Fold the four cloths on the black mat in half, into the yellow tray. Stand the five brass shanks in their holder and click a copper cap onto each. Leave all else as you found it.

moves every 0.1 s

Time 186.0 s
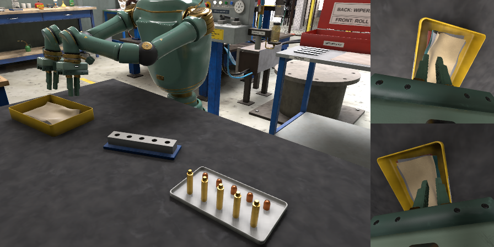C526 R356599536482598488555520581016e373561613 L387598516495598479445479419016e462559525

R500495501500500499500 L501496500
hold
hold
hold
L500499501
hold
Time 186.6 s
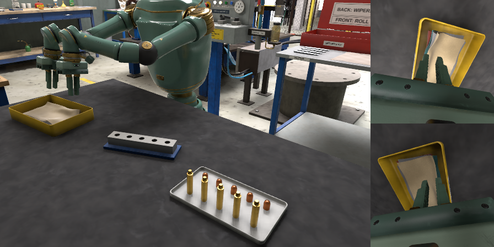C526 R356599536483598488555519581016e373561613 L387598516495598480445480419016e462559525

hold
hold
R501499501
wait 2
R500500501
R500499502 L503499499
R501498504500501500500 L507499497500499500500
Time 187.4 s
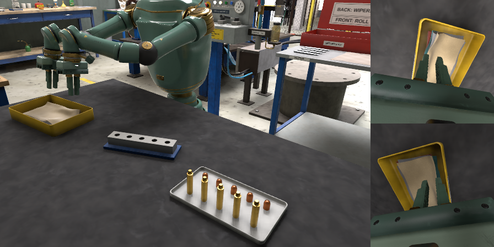C526 R356599537483598488555519581016e373561613 L388598515495598480445480419016e462559525

R503497509500502500500 L515499494501498500500
R505495514501503499500 L524498489501496500500
R507493519501504498500 L532498485502495500503
R508492523501505498500 L538498482502495499500
R508492525501506498500 L542498481503494499500
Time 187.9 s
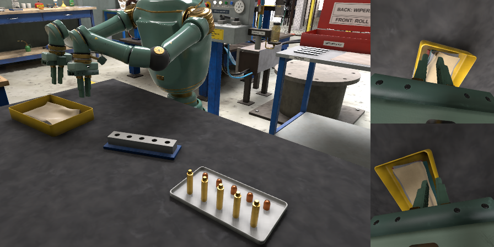C526 R359596546484598490561518577016e369562619 L403597508496598482452482414019e473562516

R508492525501506498500 L543497480503494500500
R508492525501506497500 L543497480503494500500
R508491526501505497500 L543498480502494499500
R508491526501505498500 L543498480502494499504
R508492525502506498500 L543497480503494499500
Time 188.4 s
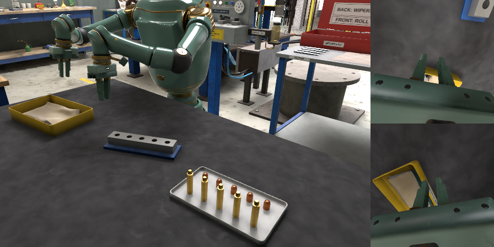C526 R363592559487599492569515571016e362559630 L425596497498599485461485409023e494562505

R509492525502506497500 L543497480503494499500
R509491525501506497500 L543498480503494500500
R508492526501506497500 L543498480502493500500e539499494
R508491525501506497500 L542497480502493499500
R508491525502505498500 L542497480503494499503
